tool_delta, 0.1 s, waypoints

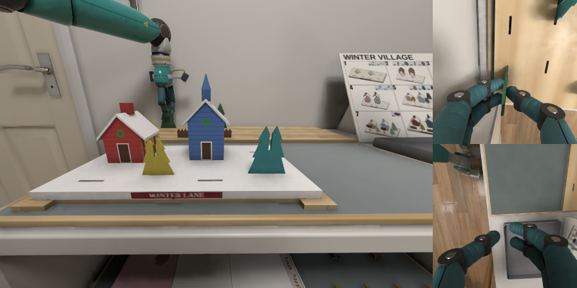R 358 -93 172, -1 100 0, 0 0 100, 13, tips 0 -15 145, 12 14 147, -12 14 147. L -175 46 533, 0 100 7, 1 7 -100, 1, tips 0 10 146, 12 -9 147, -12 -9 147. Base. Head 11 17. Camera 121, 0 29 96, 100 0 0

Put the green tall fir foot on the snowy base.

R501501500500500500501t500500500i500500500m500500500 L500500497501500500499t500493498i500506498m500506498 B500500500 E498500
